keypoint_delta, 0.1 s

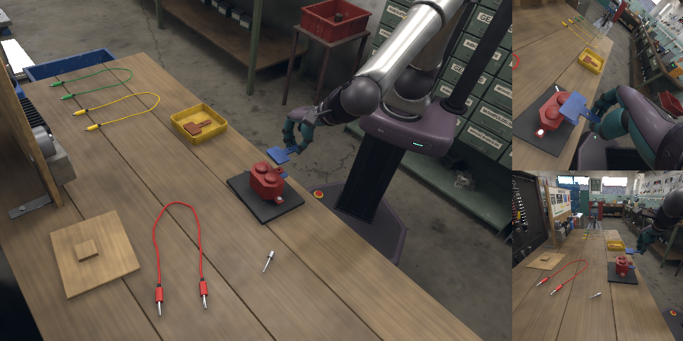R 154 600 695, -4 100 -3, -61 0 79, 13, tips 15 32 124, 23 60 125, 5 59 125, -10 43 56, -22 42 51. Base. Camera 741, 7 71 71, 100 -9 0

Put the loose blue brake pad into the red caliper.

R545518532493499510508499490t501522492i499492497m500487494r500500500l501500500 B500500500
